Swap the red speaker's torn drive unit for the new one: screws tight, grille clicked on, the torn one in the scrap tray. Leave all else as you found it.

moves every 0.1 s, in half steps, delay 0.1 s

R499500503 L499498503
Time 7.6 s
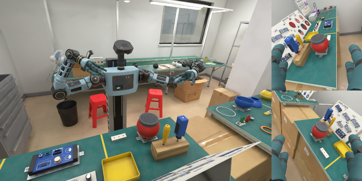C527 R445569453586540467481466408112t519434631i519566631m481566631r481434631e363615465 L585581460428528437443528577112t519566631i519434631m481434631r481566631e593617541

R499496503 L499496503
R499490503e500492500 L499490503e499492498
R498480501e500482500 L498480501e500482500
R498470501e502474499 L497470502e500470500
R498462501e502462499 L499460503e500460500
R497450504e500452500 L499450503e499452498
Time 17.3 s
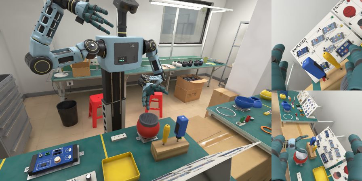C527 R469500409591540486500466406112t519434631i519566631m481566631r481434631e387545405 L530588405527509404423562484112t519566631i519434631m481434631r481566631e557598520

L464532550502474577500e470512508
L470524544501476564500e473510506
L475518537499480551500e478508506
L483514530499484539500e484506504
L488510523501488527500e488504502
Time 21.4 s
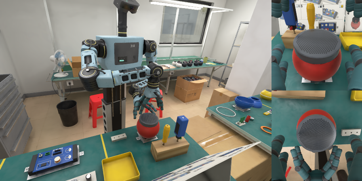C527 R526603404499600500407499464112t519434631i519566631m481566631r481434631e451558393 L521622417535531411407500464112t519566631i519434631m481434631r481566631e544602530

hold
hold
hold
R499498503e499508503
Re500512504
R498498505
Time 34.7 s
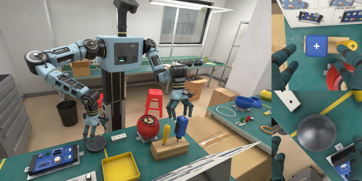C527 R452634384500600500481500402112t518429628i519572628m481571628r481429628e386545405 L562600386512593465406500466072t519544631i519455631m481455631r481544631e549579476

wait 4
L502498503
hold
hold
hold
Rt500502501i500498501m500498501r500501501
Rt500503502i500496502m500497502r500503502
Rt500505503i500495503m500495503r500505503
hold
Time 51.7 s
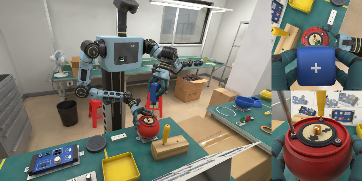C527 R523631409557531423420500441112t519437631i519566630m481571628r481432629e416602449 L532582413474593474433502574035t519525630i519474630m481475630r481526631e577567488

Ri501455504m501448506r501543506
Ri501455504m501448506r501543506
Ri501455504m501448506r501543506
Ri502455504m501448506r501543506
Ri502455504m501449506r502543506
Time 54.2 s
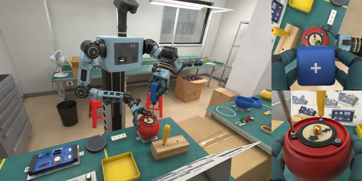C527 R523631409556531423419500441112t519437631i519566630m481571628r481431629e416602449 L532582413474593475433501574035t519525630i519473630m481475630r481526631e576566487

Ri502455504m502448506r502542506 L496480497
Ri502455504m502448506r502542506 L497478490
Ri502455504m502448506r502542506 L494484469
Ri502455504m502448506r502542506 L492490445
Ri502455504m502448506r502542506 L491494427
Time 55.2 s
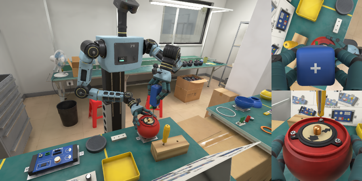C527 R523631409557531424419501441112t519437631i519566630m481571628r481431629e416602449 L530579397474594476433500574035t519525630i519473630m481474631r481526631e569559475

Ri502456504m502448505r502542506
Ri502455504m502448505r502542505
Ri502455504m502448505r502542505
Ri502456504m502447505r502542506
Ri502456504m502447505r502542506 L499502503
Ri502456504m502447505r502542506 L499506503
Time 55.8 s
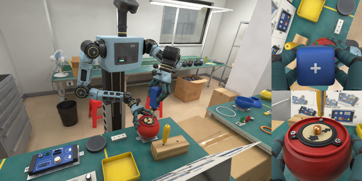C527 R523631409556531423419501441112t519437631i519566630m481571628r481431629e416602449 L530580395474593475433501574035t519525630i519473630m481474631r481526631e568559475

Ri502456504m502447505r502542506 L499510503
Ri502456504m502447505r502542506 L499512503
Ri502456504m502447505r502542506 L499512503
Ri502456504m502447505r502542506 L499512503
Ri502456504m502447505r502542506 L498510501
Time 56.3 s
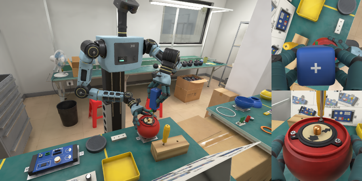C527 R523631409556531423419501441112t519437631i519566630m481571628r481431629e416602449 L530583396474593475433501574035t519525630i519473630m481474631r481526631e568561475

Ri502456504m502447505r502541506 L498514501
Ri502456504m502447505r502541506 L500514500
Ri502456504m502447505r502541506 L500514500
Ri502456504m502446505r502541506
Ri502456504m502446505r502541506
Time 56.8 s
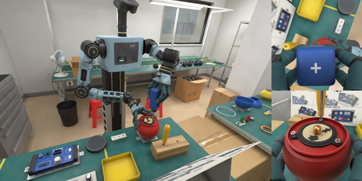C527 R523631409556531423419501441112t519437631i519566630m481571628r481431629e416602449 L530583396474593474433502574035t519525630i519473630m481474631r481526630e568561476

Ri502456504m502447505r502541506
Ri502456504m502447505r502541506
Ri502456504m502447505r502541506
Ri502456504m502446505r502541506
Ri502456504m502446505r502541506
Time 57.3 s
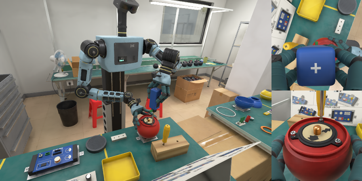C527 R523631409556531423419501441112t519437631i519566630m481571628r481431629e416602449 L530582396474593474433502574035t519525630i519473630m481474631r481525630e568561476

Ri502456504m502446505r502541506
Ri502456504m502446505r502541506
Ri502456504m502446505r502541506
Ri502456504m502446505r502541506
Ri502456504m502446505r502541506
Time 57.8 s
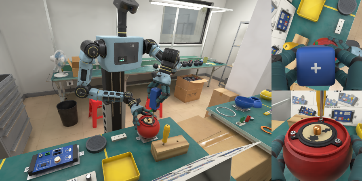C527 R523631409556531423419500441112t519437631i519566630m481571628r481431629e416602449 L530582396474593474433502574035t519525630i519473630m481474631r481525630e568561476

Ri502456504m502446505r502541506
Ri502456504m502446505r502541506
Ri502456504m502446505r502541506
Ri502456504m502446505r502541506
Ri502456504m502446505r502541506
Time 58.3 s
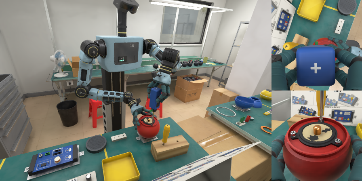C527 R523631409556531423419500441112t519437631i519566630m481571628r481431629e416602449 L530582396474593474433502574035t519525630i519473630m481474631r481525630e568561476

Ri502456504m502446505r502541506
Ri502456504m502446505r502541506
Ri502456504m502446505r502541506
Ri502456504m502446505r502541506
Ri502456504m502446505r502541506
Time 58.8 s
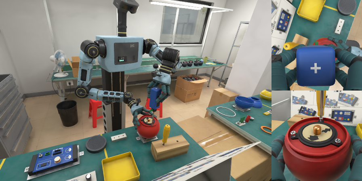C527 R523631409556531423419500441112t519437631i519566630m481571628r481431629e416602449 L530582396474593474433502574035t519525630i519473630m481474630r481525630e569561476

Ri502456504m502446505r502541506
Ri502456504m502446505r502540506 L499516498502496499500m500534483r500473486
Ri502456504m502445505r502540506 Lm500525488r500483493
Ri502456504m502445505r502540506
Ri502456504m502445505r502540506
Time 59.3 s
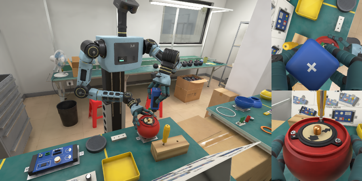C527 R523631409557531424420501440112t519437631i519566630m481571628r481431629e416602449 L530583396475594476435502576031t519521629i519474631m481483628r481511625e568560475

Ri502456504m502445505r502540506
Ri502456504m502445505r502540506
Ri502456504m502445505r502540506
Ri502456504m502445505r502540506 Li500538480
Ri502456504m502445505r502540506
Ri502456504m502445505r502540506
Ri502456504m502445505r502540506
Ri502456504m502445505r502540506
Ri502456504m502445505r502540506 Lr500483494
Ri502456504m502445505r502540506
Ri502456504m502445505r502540506
Ri502456504m502445505r502540506 L498512497
Ri502457504m502445505r502540506
Ri502457504m502445505r502540506
Ri502457504m502445505r502540506 L498508497t499477490i501538479r501484494
Ri502457504m502445505r502540506 L498504497
Ri502457504m502444505r502540506 L498500497i501539479m501525488r501484494
Ri502457504m502444505r502540506 L497494499i501538479m501524489r501484495
Ri502457504m502444505r502540506 L497490499
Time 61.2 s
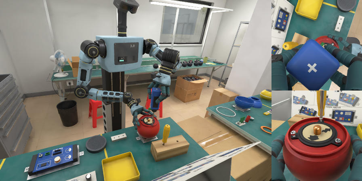C527 R523631409557531424420501440112t519437631i519566630m481571628r481431629e416602449 L530583396476594477435502576030t519522629i519475631m481483628r481511626e568560475

Ri502457504m502444505r502540506 L497484499
Ri502457504m502444505r502540506 L497476499
Ri502457504m502444505r502540506 L496466500
Ri503457504m502444505r502540506 L480464513t500478491i500537481m500528484r500479488
Ri503457504m502444505r502540506 L460478531t499478491i500536482m500527485r500477486
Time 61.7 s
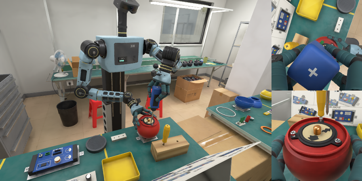C527 R523631409557531424420501440112t519437631i519566630m481570628r481431629e415602449 L530579396475594476434501575030t520521629i519476630m481484629r481512628e568559474

Ri503457504m502444505r502540506 L441492547
Ri503457504m502444505r503540506 L429498553
Ri503457505m502444505r503540506 L438504549
Ri503457504m502444504r503540506 L455510534e498514505
Ri503457504m502444504r503540506 L477510520e500508504
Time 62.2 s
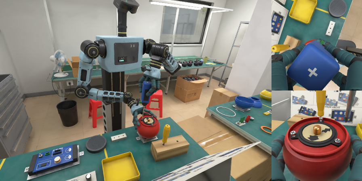C527 R523631409556531423419501441112t519437631i519566630m481570628r481431629e416602449 L518578405475594475432502573030t520521629i519475630m481485629r481512627e567563476

Ri503457504m502444504r503540506 Le502502503
Ri503457504m502444504r503540506
Ri503457504m502444504r503540506
Ri503457504m502444504r503540506
Ri503457504m502444504r503540506
Ri503457504m502444504r503539506 L499496503503500494500
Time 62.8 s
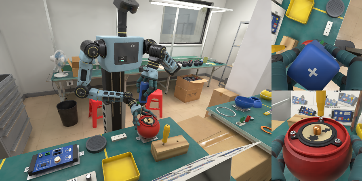C527 R523631409556531423419500441112t519437631i519566630m481570628r481431629e416602449 L516580406475594475432501573030t520521629i519475630m481485629r481512627e567564476

Ri503457504m502444504r503539506 L497496504507500484500e493472479
Ri503457504m503444504r503539506 L497498502509500483500e497464479
Ri503457504m503444504r503539506 L498504501
Ri503458504m503444504r503539506 L501508502e505484497
Ri503458504m503444504r503540506 L499512503
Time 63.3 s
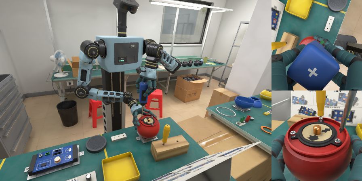C527 R523631409556531423419500441112t519437631i519566630m481570628r481431629e416602449 L515580406483596479432503574030t520521629i519475630m481485629r481512627e567559473

Ri503458504m503444504r503540506 L499512503
Ri503458504m503444504r503539506 L499514503
Ri503458504m503444504r503539506
Ri503458504m503444504r503539506 L501504502
Ri503458504m503444504r503539506
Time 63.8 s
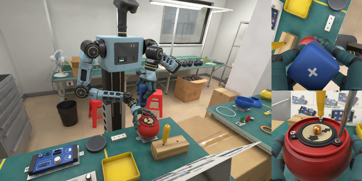C527 R523631409556531423419500441112t519437631i519566630m481570628r481431629e416602449 L515583406482596479432503574030t520521629i519475630m481485629r481512627e567559474

Ri503458504m503444504r503539506
Ri503458504m503444504r503539506
Ri503458504m503444504r503539506
Ri503458504m503444504r503539506
Ri503458504m503444504r503539506
Ri503458504m503444504r503539506
Ri503458504m503443504r503539506
Ri503458504m503443504r503539506
Ri503458504m503443504r503539506
Ri503458504m503443504r503539506
Ri503458504m503443504r503539506
Ri503458504m503443504r503539506
Ri503458504m503443504r503539506
Ri503458504m503443504r503539506
Ri503458504m503443504r503539506
Ri503458504m503443504r503539506 Li501536483m501527485r501476486
Ri503458504m503443504r503539506
Ri503458504m503443504r503539506
Ri503458504m503443504r503539506
Ri503458504m503443504r503539506
Rt498533504i503458504m503443504r503539506
Ri503458504m503443504r503539506 Li501536483m501527485r501476486
Ri503458504m503443504r503539506 Li501536483m501527485r501476486
Ri503458504m503443504r503539506 Li501536483m501527485r501476486
Ri503458504m503443504r503539506 Li501536483m501527485r501476486
Ri503458504m503443504r503539506 Li501536483m501527485r501476486
Ri503458504m503443504r503539506 Li501536483m501527485r501476486
Ri503458504m503443504r503539506 Li501536483m501527485r501476486
Ri503459504m503443504r503539506 Li501536483m501527485r501476486
Ri503459504m503443504r503539506 Li501536483m501527485r501476486
Ri503459504m503443504r503539506 Li502536483m501527485r501476486
Ri503459504m503443504r503539506 Li502536483m502527485r501476486
Ri503459504m503443504r503539506 Li502536483m502527485r502476486
Ri503459504m503443504r503539506 Li502536483m502527485r502476486
Ri503459504m503443504r503539506 Li502536483m502527485r502476486
Ri503459504m503443504r503539506 Li502536483m502527485r502476486
Ri503459504m503443504r503539506 Li502536483m502527485r502476486
Ri503459504m503443504r503539506 Li502536483m502527485r502476486
Ri503459504m503442504r503539506 Li502536483m502527485r502476485
Ri503459504m503442504r503539506 Li502536483m502527485r502476485
Ri503459504m503442504r503539506 L499502503i502536483m502527485r502476485
Ri503459504m503442504r503539506 L499500503i502536483m502527485r502476486
Ri503459504m503442504r503539506 L499494503i502536483m502527485r502476486
Ri503459504m503442504r503539506 L500488500i502536483m502527485r502476486
Ri503459504m503442504r503539506 L500482500i502536483m502527485r502476486
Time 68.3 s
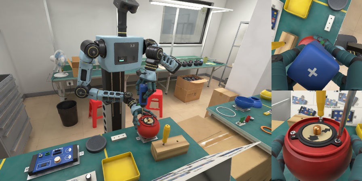C527 R523631409556531423419500441112t519437631i519566630m481570628r481431629e416602449 L516583407482596479432503574030t520521629i519475630m481484629r481512627e568560474

Ri503459504m503442504r503539506 L498474501i502536483m502527485r502476486
Ri503459504m503442504r503539506 L499466503i502536483m502527485r502476486
Ri503459504m503442504r503539506 L499470503i502536483m502527484r502476485
Ri503459504m503442504r503539506 L501480502i502536483m502527484r502476485
Ri503459504m503442504r503539506 Li502536483m502527484r502476485
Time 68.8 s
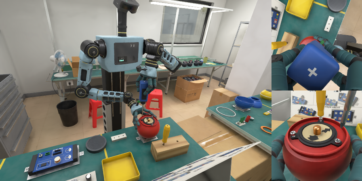C527 R523631409556531423419500441112t519437631i519566630m481570628r481431629e416602449 L516578406482596479432503574030t520521629i519475630m481484629r481512627e567557473

Ri503459504m503442504r503539506 Lt498478491i502536483m502527485r502476486
Ri503459504m503442504r503539506 Li502536483m502527484r502476485
Ri503459504m503442504r503539506 Li502536483m502527484r502476485
Ri503459504m503442504r503539506 Li502536483m502527484r502476485
Ri503459504m503442504r503539506 L499498503i502536483m502527484r502476485
Ri503459504m503442504r503539506 Li502536483m502527484r502476485
Ri503459504m503442504r503539506 Li502536483m502527484r502476485
Ri503459504m503442504r503539506 Li502536483m502527484r502476485
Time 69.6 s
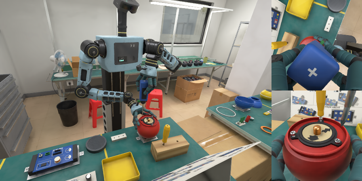C527 R523631409556531423419500441112t519437631i519566630m481570628r481431629e416602449 L516577406482596479432503574030t519522629i519475630m481484629r481512627e567557473

Ri503459504m503442504r503539506 Li502536483m502527484r502476485
Ri503459504m503442504r503539506 Li502536483m502527484r502476485
Ri503459504m503442504r503539506 Li502536483m502527484r502476485
Ri503459504m503442504r503539506 L499500503502500499500i502536483m502527484r502476485
Ri503459504m503442504r503539506 L499506503504500495500i502536483m502527484r502476485e499488494
Ri503459505m503442504r503538506 L499512503508500493500i502536483m502527484r502476485e500480491
Ri503459505m503442504r503538506 L499514503i502536483m502527484r502476485e502484495
Ri503460504m503442504r503538506 L499512503i502536483m502527484r502476485e506486499
Ri503460504m503442504r503539506 L499512503i502536483m502527484r502476485
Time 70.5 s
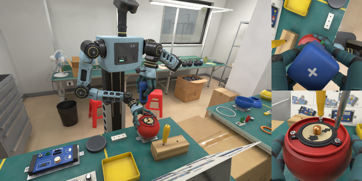C527 R523631409556531423419500441112t519437631i519566630m481570629r481431629e416602449 L516580407485597483432503574030t519522629i519475630m481484629r481512627e567555472

Ri503460504m503442504r503539506 L499512503i502536483m502527484r502476485
Ri503460505m503442504r503539506 L501512502i502536483m502527484r502476485
Ri503460505m503442504r503539506 L501510502i502536483m502527484r502476485
Ri503460505m503442504r503539506 Li502536483m502527484r502476485
Ri503460504m503442503r503539506 Li502536483m502527484r502476485
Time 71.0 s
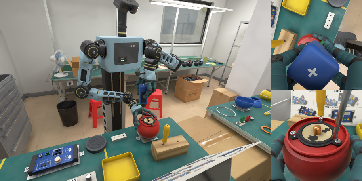C527 R523631409556531423419500441112t519437631i519566630m481570629r481431629e416602449 L515583407485597483432503574030t519522629i519475630m481484629r481512627e568555472

Ri503460504m503442503r503538506 Li502536483m502527484r502476485
Ri503460505m503442504r503538506 Li502536483m502527484r502476485
Ri503460505m503442504r503538506 Li502536483m502527484r502476485
Ri503460504m503442503r503539506 Li502536483m502527484r502476485
Ri503460504m503442503r503538506 Li502536483m502527484r502476485
Ri503460504m503442503r503538506 Li502536483m502527484r502476485
Ri503460505m503442504r503538506 Li502536483m502527484r502476485
Ri503460505m503442504r503538506 Li502536483m502527484r502476485
Ri503460504m503442503r503538506 Li502536483m502527484r502476485
Ri503460504m503442503r503538506 Li502536483m502527484r502476485
Ri503460504m503442503r503538506 Li502536483m502527484r502476485
Ri503460504m503442503r503538506 Li502536483m502527484r502476485
Ri503460505m503442504r503538506 Li502536483m502527484r502476485
Ri503460504m503442503r503538506 Li502536483m502527484r502476485
Ri503460504m503442503r503538506 Li502536483m502527484r502476485
Ri503460504m503441503r503538506 Li502536483m502527484r502476485
Ri503460504m503441503r503538506 Li502536483m502527484r502476485
Ri503460504m503441503r503538506 Li502536483m502527484r502476485
Ri503460504m503441503r503538506 Li502536483m502527484r502476485
Ri503460504m503441503r503538506 Li502536483m502527484r502476485
Ri503461504m503441503r503538506 Li502536483m502527484r502476485
Ri503461504m503441503r503538506 Li502536483m502527484r502476485
Ri503461504m503441503r503538506 Li502536483m502527484r502476485
Ri503461504m503441503r503538506 Li502536483m502527484r502476485
Ri503461504m503441503r503538506 Li502536483m502527484r502476485
Ri503461504m503441503r503538506 Li502536483m502527484r502476485
Ri503461504m503441503r503538506 Li503536483m502527484r502476485
Ri503461504m503441503r503538506 Li503536483m502527484r502476485
Ri503461504m503441503r503538506 Li503536483m502527484r502476485
Ri503461504m503441503r503538506 Li503536483m502527484r502476485
Ri503461504m503441503r503538506 Li503536483m502527484r502476485
Ri503461504m503441503r503538506 Li503536483m502527484r502476485
Ri503461504m503441503r503538506 Li503536483m502527484r502476485
Ri503461504m503441503r503538506 Li503536484m502527484r502476485
Ri503461504m503441503r503538506 Li503536484m502527484r502476485
Ri503461504m503441503r503538506 Li503536483m502527484r502476485
Ri503461504m503441503r503538506 Li503536483m502527484r502476485
Ri503461504m503441503r503538506 Li503536483m502527484r502476485
Ri503461504m503441503r503538506 Li503536483m502527484r502476485
Ri503461504m503441503r503538506 L499498503i503536483m502527484r502476485
Ri503461504m503441503r503538506 L499500503i503536483m502527484r502476485
Ri503461504m503441503r503538506 Li503536483m502527484r502476485
Ri503461504m503441503r503538506 L501496502i503536483m503527484r502476485
Ri503461504m503441503r503538506 L501490502i503536483m503527484r502476485
Ri503461504m503441503r503538506 L501484502i503536483m503527484r502476485
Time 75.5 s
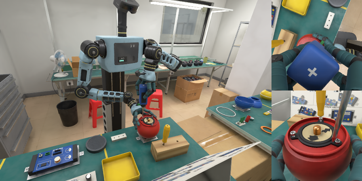C527 R523631409556531423419500441112t519437631i519566630m481570629r481431629e416602449 L515583407485597483432503574030t519521629i519475631m481484629r481512627e568555473

Ri503461504m503441503r503538506 L498478501i503536483m503527484r502476485
Ri503461504m503441503r503538506 L498468501i503536483m503527484r502476485
Ri503461504m503441503r503538506 L498464501i503536483m503527484r502476485
Ri503461504m503441503r503538506 L499472503i503536483m503527484r502476485
Ri503461504m503441503r503538506 L499486503i503536483m503527484r502476485
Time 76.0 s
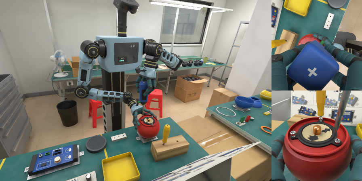C527 R523631409556531423419500441112t519437631i519566630m481570629r481431629e416602449 L515578407485597483432503574030t519521629i519475631m481484629r481512627e568553472

Ri503461504m503441503r503538506 Li503536483m503527484r502476485
Ri503461504m503441503r503538506 Li503536483m503527484r502476485
Ri503461504m503441503r503538506 Li503536483m503527484r502476485
Ri503461504m503441503r503538506 L501500502i503536483m503527484r502476485
Ri503462504m503441503r503538506 L498506501i503536483m503527484r502476485
Ri503462504m503441503r503538506 L498512501i503536483m503527484r503476485
Ri503462504m503441503r503538506 L498514501i503536483m503527484r503476485
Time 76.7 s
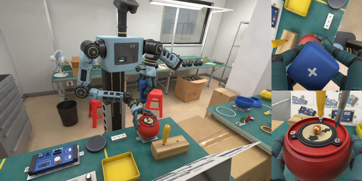C527 R523631409556531423419500441112t519437631i519566630m481570629r481431629e416602449 L515578407485597483432503574030t519521629i519475631m481484629r481512627e568552471

Ri503462504m503441503r503538506 L498514501i503536483m503527484r503476485
Ri503462504m503441503r503538506 L501514502i503536483m503527484r503476485
Ri503462504m503441503r503538506 L501512502i503536483m503527484r503476485
Ri503462504m503441503r503538506 L501512502i503536483m503527484r503476485
Ri503462504m503441503r503538506 L499510503i503536483m503527484r503476485
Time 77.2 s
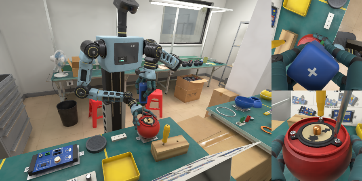C527 R523631409556531423419500441112t519437631i519566630m481570629r481431629e416602449 L515581406485597483432503574030t519521629i519475631m481484629r481512627e568554472

Ri503462504m503441503r503538506 Li503536483m503527484r503476485
Ri503462504m503441503r503538506 Li503536483m503527484r503476485
Rt498534504i503462505m503441503r503538506 Li503536483m503527484r503476485
Ri503462505m503441503r503538506 Li503536483m503527484r503476485
Ri503462505m503441503r503538506 Li503536483m503527484r503476485
Ri503462504m503441503r503538506 Li503536484m503527484r503476485
Ri503462504m503441503r503538506 Li503536484m503527484r503476485
Ri503462505m503441503r503538506 Li503536483m503527484r503476485
Ri503462505m503441503r503538506 Li503536483m503527484r503476485
Ri503462505m503441503r503538506 Li503536483m503527484r503476485
Ri503462505m503441503r503538506 Li503536483m503527484r503476485
Ri503462505m503441503r503538506 Li503536483m503527484r503476485
Ri503462505m503441503r503538506 Li503536483m503527484r503476485
Ri503462505m503441503r503538506 Li503536483m503527484r503476485
Ri503462505m503440503r503538506 Li503536483m503527484r503476485
Ri503462505m503440503r503538506 Li503536483m503527484r503476485
Ri503462505m503440503r503538506 Li503536483m503527484r503476485
Ri503462505m503440503r503538506 Li503536483m503528484r503476485
Ri503462505m503440503r503538506 Li503536484m503528484r503476485
Ri503462505m503440503r503538506 Li503536484m503527484r503476485
Ri503462505m503440503r503538506 Li503536484m503528484r503476485
Ri503462505m503440503r503538506 Li503536483m503528484r503476485
Ri503462505m503440503r503538506 Li503536483m503528484r503476485
Ri503462505m503440503r503538506 Li503536483m503528484r503476485
Ri504462505m503440503r503538506 Li503536483m503528484r503476485
Ri504462505m503440503r503538506 Li503536483m503528484r503476485
Ri504462505m503440503r503538506 Li503536483m503528484r503476485
Ri504462505m503440503r503538506 Li503536483m503528484r503476485
Ri504462505m503440503r503538506 Li503536484m503528484r503476485
Ri504462505m503440503r503538506 Li503536483m503528483r503476485
Ri504462505m503440503r503538506 Li503536483m503528483r503476485
Ri504462505m503440503r503538506 Li503536483m503528484r503476485
Ri504462505m503440503r503538506 Li503536484m503528484r503476485
Ri504462505m503440503r503538506 Li503536484m503528484r503476485
Ri504462505m503440503r504538506 Li503536483m503528483r503476485
Ri504462505m503440503r504538506 Li503536483m503528483r503476485
Ri504462505m503440503r504538506 Li503536483m503528483r503476485
Ri504462505m503440503r504538506 Li503536484m503528484r503476485
Ri504462505m503440503r504538506 Li503536484m503528484r503476485
Ri504462505m503440503r504538506 Li503536483m503528483r503476485
Ri504462505m503440503r504538506 Li503536483m503528483r503476485
Ri504462505m503440503r504538506 Li503536483m503528483r503476485
Ri504462505m503440503r504538506 L501500502i503536483m503528483r503476485
Ri504462505m503440503r504538506 Li503536483m503528483r503476485
Ri504462505m503440503r504538506 L501496502i503536483m503528483r503476485
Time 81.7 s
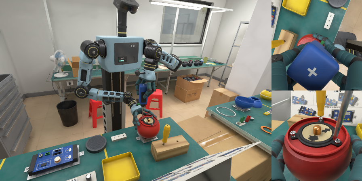C527 R523631409556531423419500441112t519437631i519566630m481570629r481431629e416602449 L515583407485597483432503574030t519521629i519475631m481484629r481512627e568555472

Ri504462505m503440503r504538506 L498490501i503536483m503528483r503476485
Ri504462505m503440503r504538506 L498484501i503536483m503528483r503476485
Ri504462505m503440503r504538506 L499478503i503536483m503528483r503476485
Ri504462505m503440503r504538506 L501468502i503536483m503528483r503476485
Ri504462505m503440503r504538506 L501464502i503536483m503528483r503476485
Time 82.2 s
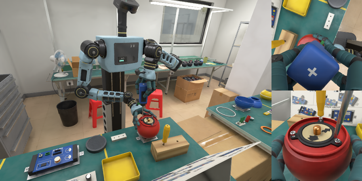C527 R523631409556531423419500441112t519437631i519566630m481570629r481431629e416602449 L515581406485597483432503574030t519521629i519475631m481484629r481512627e567554472

Ri504462505m503440503r504538506 L499474503i503536483m503528483r503476485
Ri504462505m503440503r504538506 L498486501i503536483m503528483r503476485
Ri504462505m503440503r504538506 Li503536483m503528483r503476485
Ri504462505m503440503r504538506 Li503536483m503528483r503476485
Ri504463505m503440503r504538506 Li503536483m503528483r503476485
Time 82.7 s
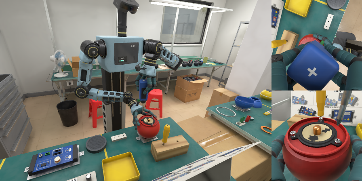C527 R523631409556531423419500441112t519437631i519566630m481570629r481431629e416602449 L515576406485597483432503574030t519521629i519475631m481484629r481512627e567552471

Ri504463505m503440503r504538506 L502500503i503536483m503528483r503476485
Ri504463505m503440503r504538506 L503508505497500502500i503536483m503528483r503476485
Ri504463505m503440503r504538506 L503518505494500506500i503536483m503528483r503476485
Ri504463505m503440503r504538506 L504522507492502507500i503536483m503528483r503476485
Ri504463505m503440503r504538506 L506522506494500506500i503536483m503528483r503476485
Ri504463505m503440503r504538506 L503514505496500505500i503536483m503528483r503476485
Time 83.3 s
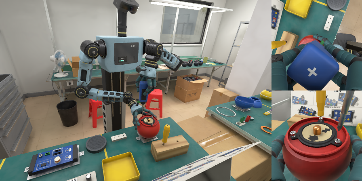C527 R523631409556531423419500441112t519437631i519566630m481570629r481431629e416602449 L516579407483597481433503574030t519521629i519475631m481484629r481512627e569555473

Ri504463505m503440503r504538506 Li503536483m503528483r503476485
Ri504463505m503440503r504538506 Li503536483m503528483r503476485
Ri504463505m503440503r504538506 Li503536483m503528483r503476485
Ri504463505m503440503r504538506 Li503536483m503528483r503476485
Ri504463505m503440503r504538506 L501498502i503536483m503528483r503476485
Ri504463505m504440503r504538506 L500504500i503536483m503528483r503476485
Ri504463505m504440503r504538506 L500508500i503536483m503528483r503476485
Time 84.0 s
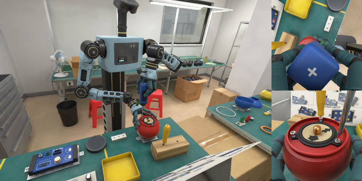C527 R523631409556531423419500441112t519437631i519566630m481570629r481431629e416602449 L516581407481596479433503574030t519521629i519475631m481484629r481512627e570557475

Ri504463505m504440503r504538506 L500512500i503536483m503528483r503476485
Ri504463505m504440503r504538506 L501512502i503536483m503528483r503476485
Ri504463505m504440503r504538506 L501512502i503536483m503528483r503476485
Ri504463505m504440503r504538506 L499510503i503536483m503528483r503476485
Ri504463505m504440503r504538506 L499514503i503536483m503528483r503476485
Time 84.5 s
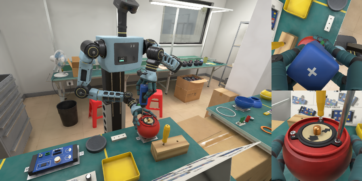C527 R523631409556531423419500441112t519437631i519566630m481570629r481431629e416602449 L516584407481596479432503574030t519521629i519475631m481484629r481512627e570558475

Ri504463505m504440503r504538506 L499516503i503536483m503528483r503476485
Ri504463505m504440503r504538506 L500516500i503536484m503528484r503476486
Ri504463505m504440503r504538506 Li503536484m503528484r503476486
Ri504463505m504440503r504538506 Lt499478491i500537481m500527485r500478488
Ri504463505m504440503r504538506
